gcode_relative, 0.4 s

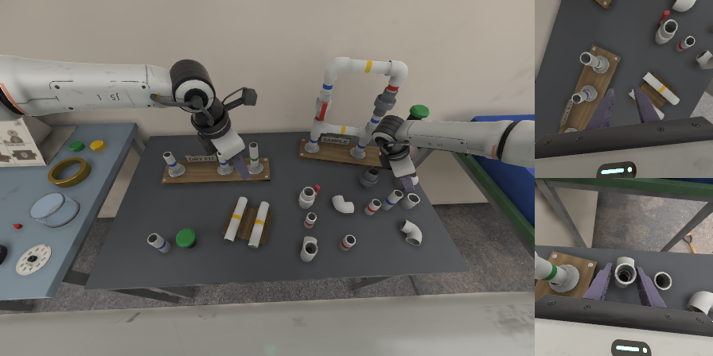R 503 -478 26, -6 -60 -80, -100 10 0, 49. L 480 57 146, 13 -18 -98, -84 -54 -1, 42. Base. Head -2 54. Camera 143 -3 570, 58 -2 -81, -4 -100 0

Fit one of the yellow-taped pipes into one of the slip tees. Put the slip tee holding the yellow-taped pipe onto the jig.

T1 G91 G1 X0.0 Y0.0 Z0.0 A0.0 B0.0 C0.0 S49.6
T2 G91 G1 X-55.5 Y14.8 Z-17.1 A1.1 B0.9 C16.3 S41.5
